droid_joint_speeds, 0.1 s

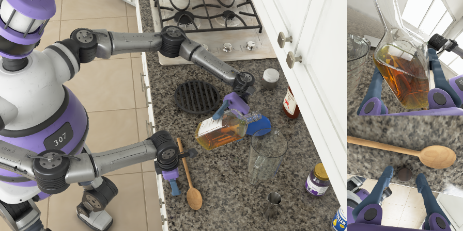R joints 91 -13 -98 50 -87 75 -163, 560 132 939, 12 13 -98, 71 -70 0, 56. L joints 72 57 -76 60 -6 70 -54, 621 337 1079, 31 -95 0, -71 -23 66, 98. Torso joints 233. Camera 1017 -504 2171, -39 53 -75, 79 61 2

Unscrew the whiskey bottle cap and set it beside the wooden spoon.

[0.19, 0.42, 0.05, 0.80, -0.14, -0.25, 0.46, 0.44, -0.01, 0.02, -0.07, 0.05, 0.07, -0.03, 0.46, 0.12, 0.000]
